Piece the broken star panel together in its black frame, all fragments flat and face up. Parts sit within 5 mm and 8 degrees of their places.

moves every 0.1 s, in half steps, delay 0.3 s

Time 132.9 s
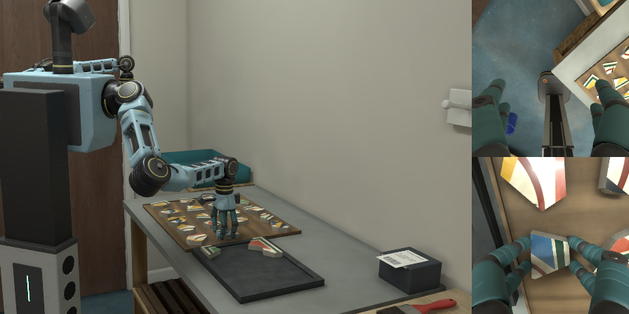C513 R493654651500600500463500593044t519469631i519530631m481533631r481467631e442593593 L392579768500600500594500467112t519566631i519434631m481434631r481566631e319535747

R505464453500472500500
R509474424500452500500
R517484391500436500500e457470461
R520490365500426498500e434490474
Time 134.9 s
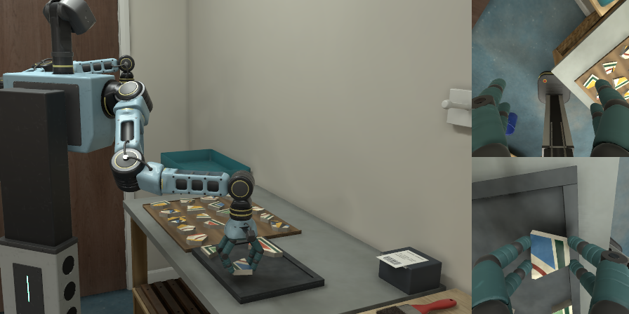C513 R505647571500600500405500468044t519469631i519529631m481533631r481467631e430587585 L392579768500600500594500467112t519566631i519434631m481434631r481566631e319535747

hold
R498504500500502498500
R496508500
R496512500500502500500
R498514500
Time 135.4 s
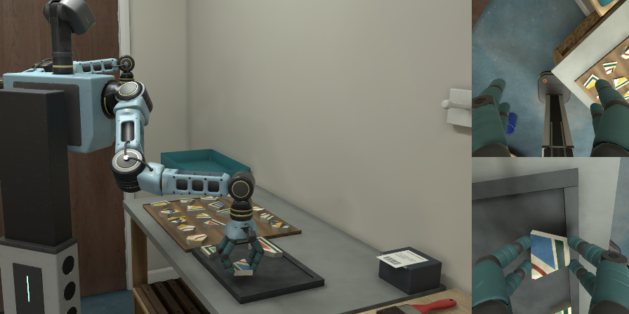C513 R506648570500600500405500467044t519469631i519529631m481533631r481467631e431587585 L392579768500600500594500467112t519566631i519434631m481434631r481566631e319535747

R498514498
R496516498
R496512498
R494510499
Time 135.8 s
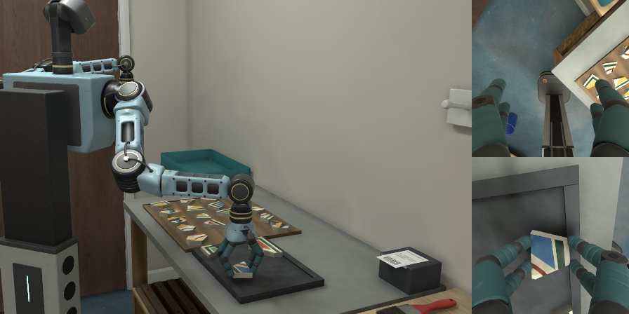C513 R505650571500600500405500468044t519469631i519529631m481533631r481467631e431588585 L392579768500600500594500467112t519566631i519434631m481434631r481566631e319535747

hold
R496502498
R498500498
hold
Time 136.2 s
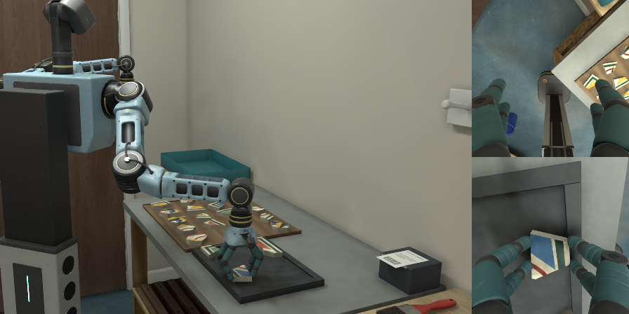C513 R505652571500600500405499468044t519469631i519529631m481533631r481467631e431588586 L392579768500600500594500467112t519566631i519434631m481434631r481566631e319535747

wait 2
Rt500504500i500494499m500491499r500508499
R498496498t500501500i500501500m500501500r500501500
R498494498t500498500i500502500m500502500r500498500
R498492498t500496500i500504500m500504500r500496500
R498484498
R498476502t500497500i500504500
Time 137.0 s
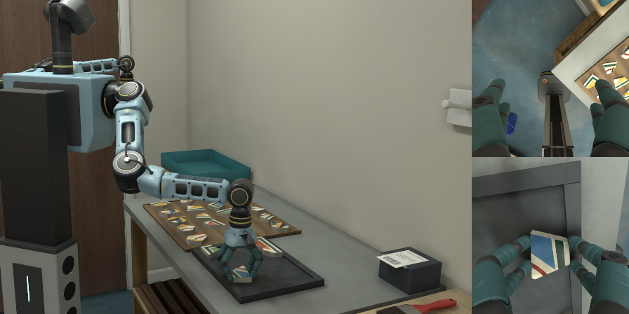C513 R505652570500600500405500468046t519469631i519531631m481535631r481466631e431588586 L392579768500600500594500467112t519566631i519434631m481434631r481566631e319535747

R502474514m500499500r500499500
R510478533m500499500
R522484568502496500500i500502500e516512512
R534490603502494500500e527520521
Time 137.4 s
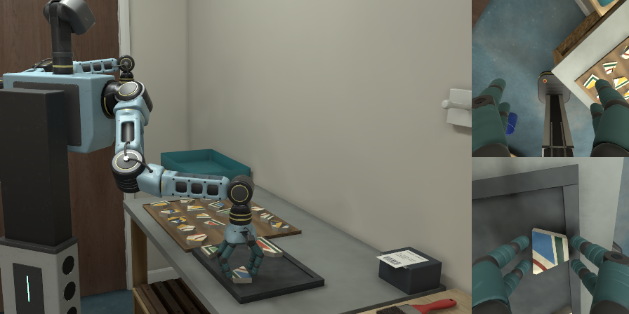C513 R505650571500600499405500468053t519465631i519534631m481537631r481463631e430588585 L392579768500600500594500467112t519566631i519434631m481434631r481566631e319535747

R544494634502492500500e542524529
R550498653500490500500e554524534
R556498663500488500500e567522540
R556498667500484500500e576520547
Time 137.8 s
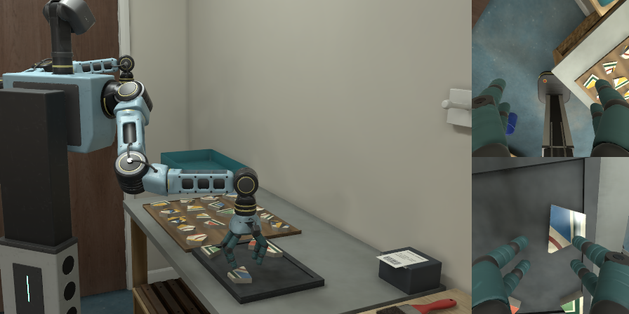C513 R509647583500600500406500466055t519464631i519536631m481537631r481463631e432589587 L392579768500600500594500467112t519566631i519434631m481434631r481566631e319535747

R556496667502482500500e581516555
R556496667502480500500e586510560
R556496665502482500500e589504570
R554498665502482500500e592498580
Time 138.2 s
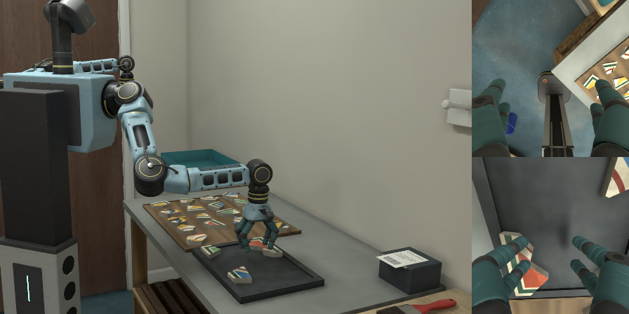C513 R519647610499600499409499459056t519464631i519536631m481537631r481463631e443593593 L392579768500600500594500467112t519566631i519434631m481434631r481566631e319535747

R554498667502484498500e591494590
R554498665502486498500e588488600
R553500655502490498500e579482607
R547502637504492500500e567478607
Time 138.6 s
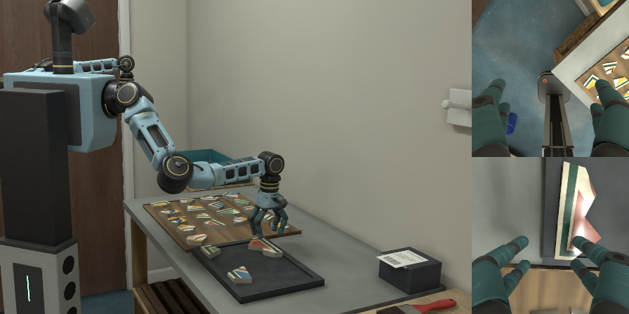C513 R529647639499600499414499450056t519464631i519536631m481536631r481463631e458594604 L392579768500600500594500467112t519566631i519434631m481434631r481566631e319535747

R537502604504494500500e549480589
R525502572
R512500537502498498500
hold
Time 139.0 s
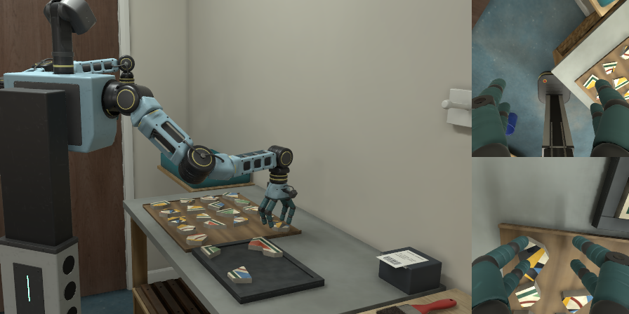C513 R538648664499600499417499445056t519464631i519536631m481536631r481463631e472591622 L392579768500600500594500467112t519566631i519434631m481434631r481566631e319535747

hold
hold
hold
hold
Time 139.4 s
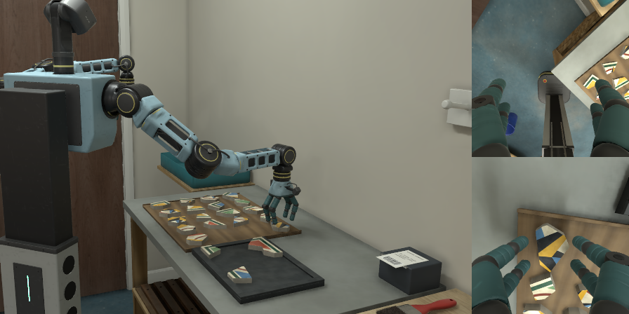C513 R541648671500600499417499444056t519464631i519536631m481536631r481463631e476589630 L392579768500600500594500467112t519566631i519434631m481434631r481566631e319535747

hold
R496514498t500502500i500496500m500496500r500504500
R494528499t500506499i500490499m500490499r500510499
R494534499t500503500i500496500m500496500r500504500
R496526498t500499500i500502500m500502500r500499500
R498514500
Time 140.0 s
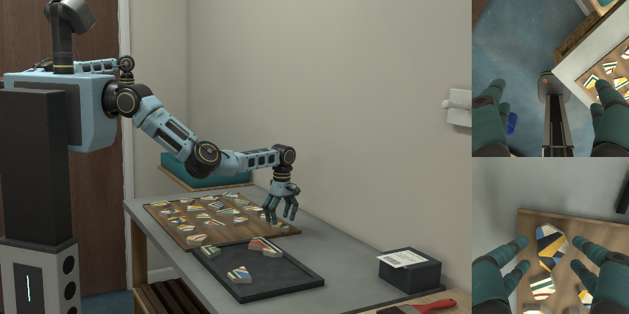C513 R541649671500600500417500443055t519465631i519536631m481536631r481464631e476589630 L392579768500600500594500467112t519566631i519434631m481434631r481566631e319535747

hold
hold
R496498498
hold
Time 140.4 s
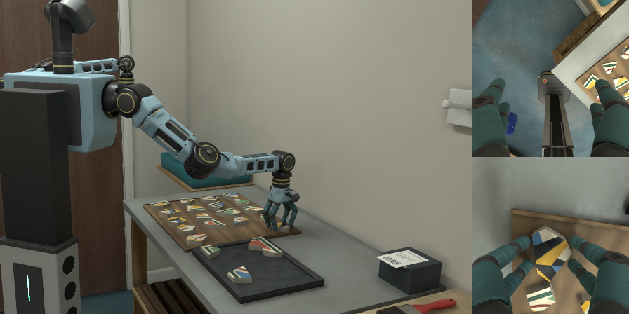C513 R541654671500600500418500443051t519466631i519533631m481533631r481467631e476590631 L392579768500600500594500467112t519566631i519434631m481434631r481566631e319535747

hold
Rt500511500i500489500m500489500r500511500
Rt500503500i500495500m500495500r500505500
Rt500503500
Ri500501500m500495500r500505500
hold
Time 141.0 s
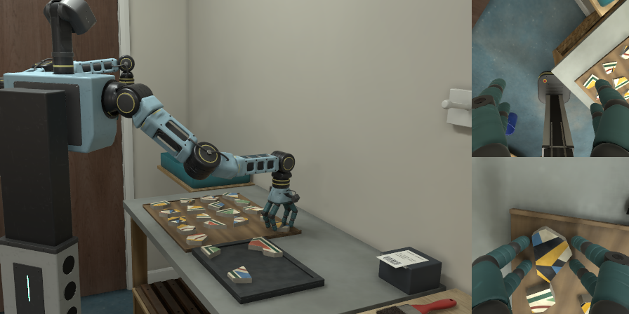C513 R540654671500600500417500443050t519467631i519533631m481533631r481467631e475590631 L392579768500600500594500467112t519566631i519434631m481434631r481566631e319535747

Rm500495500
Rt500503500i500495500m500496499r500504499
Rt500507499i500488498m500490497r500510497
Rt500511498i500482496m500484495r500516495
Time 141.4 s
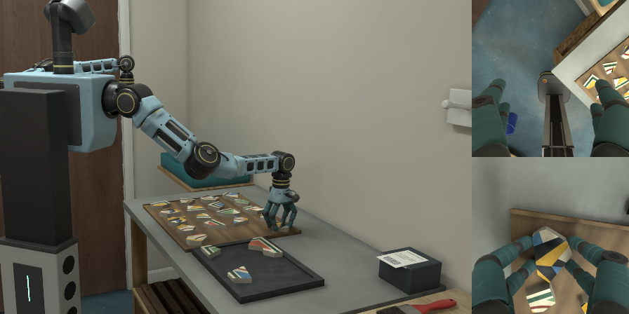C513 R540654671500600500417500443044t519470631i519531631m481527631r481473631e475590631 L392579768500600500594500467112t519566631i519434631m481434631r481566631e319535747

Rm500484495r500516495
R498486498t500508498i500487497m500488496r500513496
R498468498t500506499i500490498m500490498r500510498
R495454491
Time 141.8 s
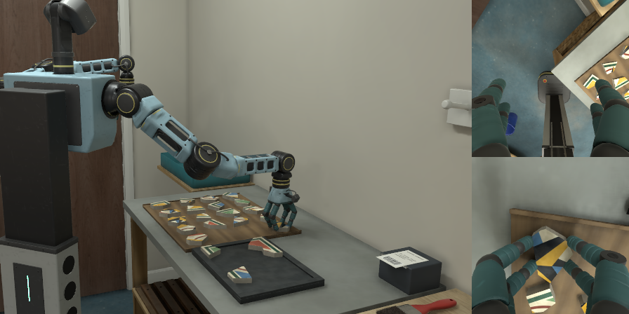C513 R540654671500600500417500443040t519472631i519528631m481525631r481475631e475590631 L392579768500600500594500467112t519566631i519434631m481434631r481566631e319535747

R489454479500504500500
R478464452500510500500e483508458
R465474424500520500500t500507498i500488497m500489497r500512497e464518438
R453484391500530500500t500509498i500486496m500487496r500514496e446526420
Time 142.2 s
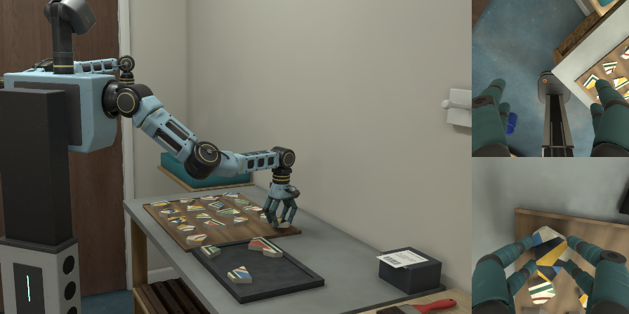C513 R540650671500600500417500444040t519472631i519529631m481525631r481475631e476590630 L392579768500600500594500467112t519566631i519434631m481434631r481566631e319535747

R444492364500540502500t500510498i500484496m500485496r500516496e435514397
R438496348500546502500r500516495e423508394
R435498343498550502500e414506403
R435498343498550500500e406508421
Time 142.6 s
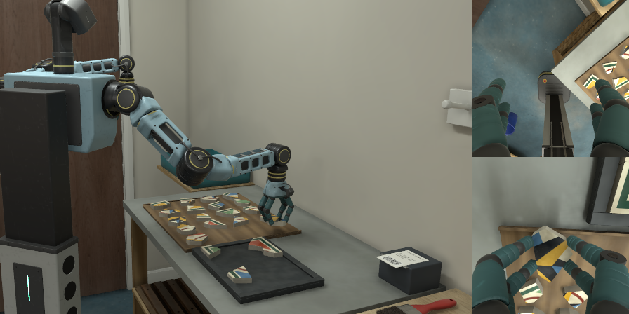C513 R535646658501600500411501454040t519472631i519528631m481525631r481475631e470592619 L392579768500600500594500467112t519566631i519434631m481434631r481566631e319535747

R435498343498552500500e405508433
R435500341498552500500e405504443
R435502341498550502500e410502452
R437504346498546502500e417498462
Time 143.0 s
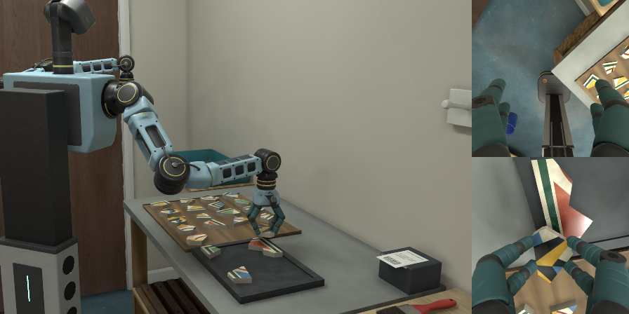C513 R524645632500600501402501481040t519472631i519528631m481525631r481475631e456594603 L392579768500600500594500467112t519566631i519434631m481434631r481566631e319535747

R441508360498540502500
R450510385498532500500
R464512418498524500500
R478508450
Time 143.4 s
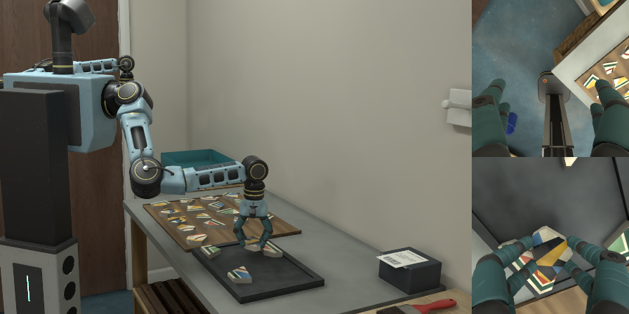C513 R514645606500600501400500509040t519472631i519528631m481525631r481475631e440594594 L392579768500600500594500467112t519566631i519434631m481434631r481566631e319535747

R487504475
R493502491500502500500
hold
hold
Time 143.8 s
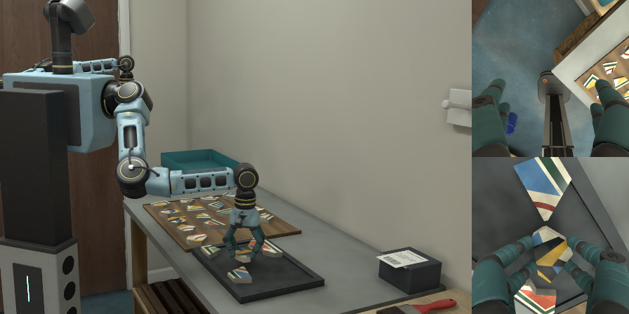C513 R508647593500600500402500522040t519472631i519528631m481525631r481475631e432593591 L392579768500600500594500467112t519566631i519434631m481434631r481566631e319535747

R498498498
hold
R498502500500502500500
R498506502
R498506502500502500500
R498506502500502500500
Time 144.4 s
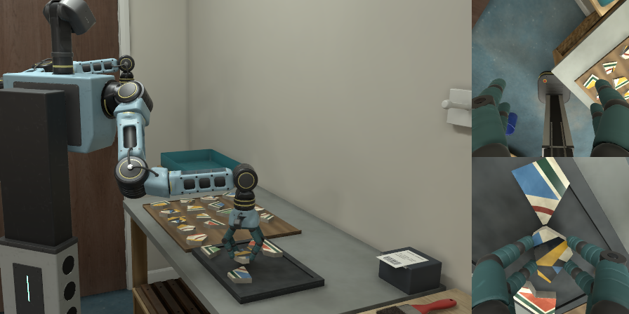C513 R508648592500600500403500523040t519472631i519528631m481525631r481475631e431593590 L392579768500600500594500467112t519566631i519434631m481434631r481566631e319535747

R498508500
R498510500
R498514498
R498516496
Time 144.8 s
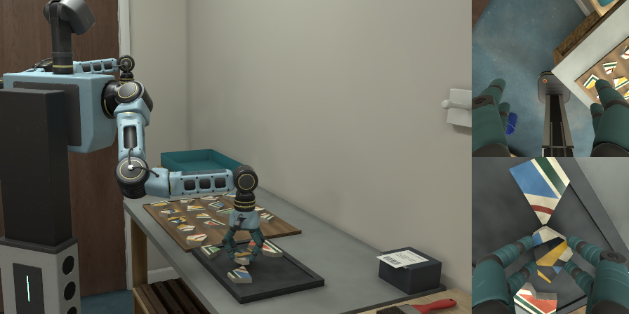C513 R508649592500600500403500524040t519472631i519528631m481525631r481475631e432594591 L392579768500600500594500467112t519566631i519434631m481434631r481566631e319535747

R500516496
R500512496
R500506498
hold
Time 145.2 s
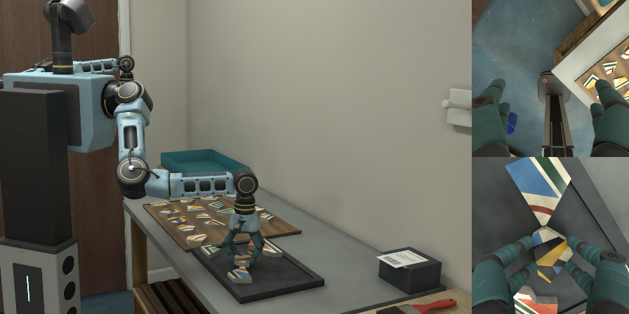C513 R508651592500600500403500524040t519472631i519528631m481525631r481475631e432594591 L392579768500600500594500467112t519566631i519434631m481434631r481566631e319535747

hold
hold
Rt500505499i500492498m500493498r500508498
Rt500499500i500499500m500499500r500499500
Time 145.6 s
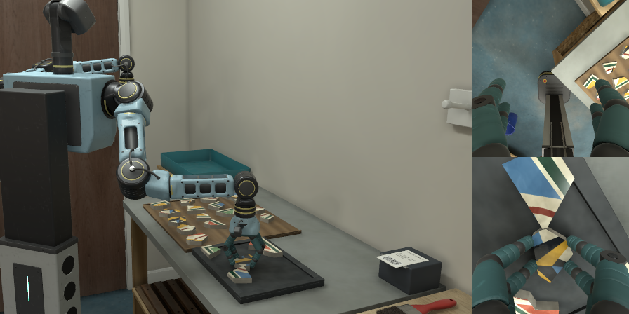C513 R509653592500600500403500524041t519472631i519529631m481526631r481474631e432594592 L392579768500600500594500467112t519566631i519434631m481434631r481566631e319535747

R498496498t500498500i500502500m500502500r500498500
R498492498t500497500i500503500m500503500r500497500
R498480498
R496472502
R491470513i500499500m500503500r500498500
R486476532i500499500r500498500e489508507
R472484566500504500500r500498500
R462490601
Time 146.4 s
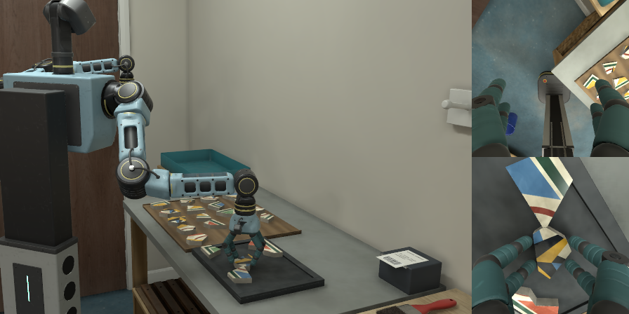C513 R509651592500600500403500524046t519469631i519532631m481528631r481472631e432594591 L392579768500600500594500467112t519566631i519434631m481434631r481566631e319535747

R451492633500508500500e477514513
R443496652500508500500e486504504
R438498660502510502500e496502502
R437500663502512502500e514502502
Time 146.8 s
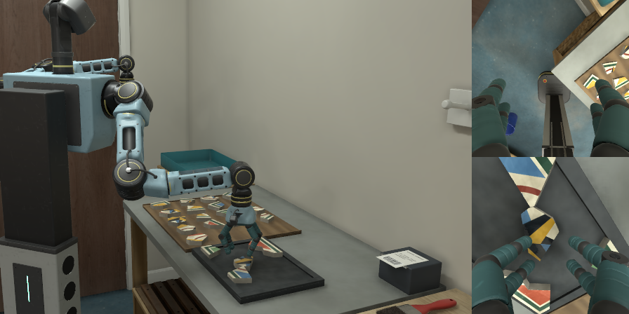C513 R505647601500600500403500525046t519469631i519531631m481531631r481470631e429596593 L392579768500600500594500467112t519566631i519434631m481434631r481566631e319535747

R437498665504514502500e535500504
R437498667504516502500e557498505
R437498667504514502500e584490510
R435500667502514502500e609486521
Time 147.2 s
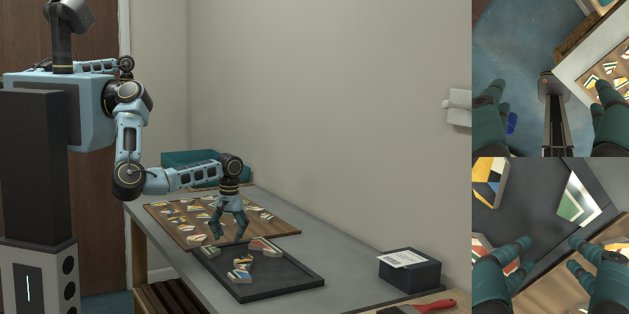C513 R496647628501600499405501531046t519469631i519531631m481531631r481470631e427597594 L392579768500600500594500467112t519566631i519434631m481434631r481566631e319535747

R435500665502512502500e626484541
R435500663502512502500e629490565
R439502650e607504586
R448504635502508502500e590506596
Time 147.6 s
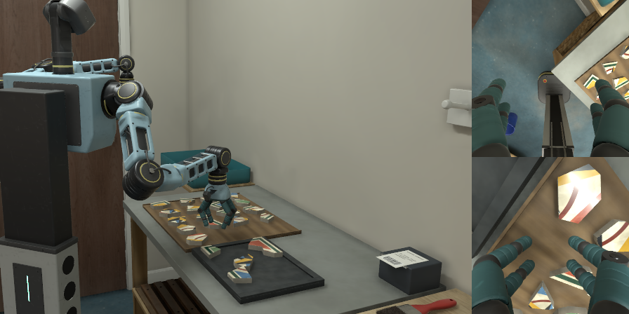C513 R486647656501600499408501539046t519469631i519531631m481531631r481470631e440596595 L392579768500600500594500467112t519566631i519434631m481434631r481566631e319535747

R460504603e560508581
R472504570
R484502536
hold
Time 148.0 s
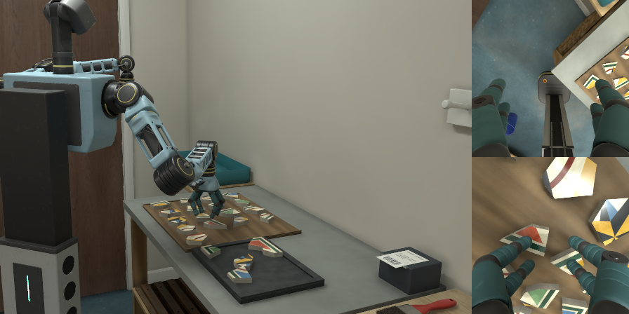C513 R476648682501600499410501544046t519469631i519531631m481531631r481470631e459596608 L392579768500600500594500467112t519566631i519434631m481434631r481566631e319535747

hold
hold
hold
hold
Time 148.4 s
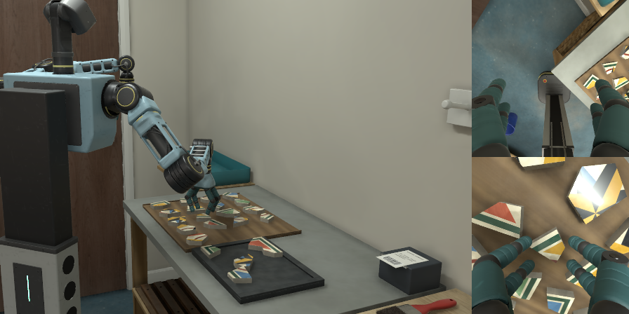C513 R473648692500600499411500545046t519469631i519531631m481531631r481470631e463597616 L392579768500600500594500467112t519566631i519434631m481434631r481566631e319535747

R498516500
R496530498t500503499i500494499m500494499r500506499
R496536498500502500500t500503500i500498500m500498500r500502500
R498528498t500504500i500494499m500494499r500506499
Rt500499501i500500501m500500501r500500501
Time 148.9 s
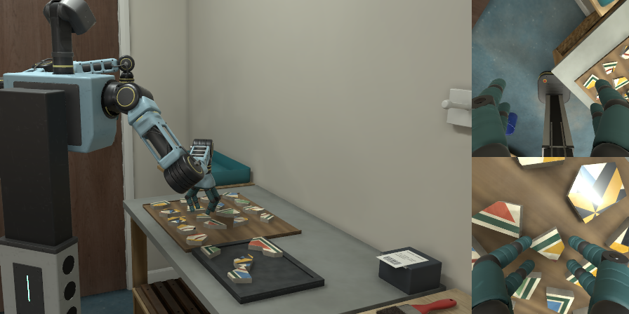C513 R473649692500600500411500545046t519469631i519531631m481531631r481470631e463597616 L392579768500600500594500467112t519566631i519434631m481434631r481566631e319535747

Rt500500501r500499501
R498500498i500502501m500502501
hold
Rr500499500
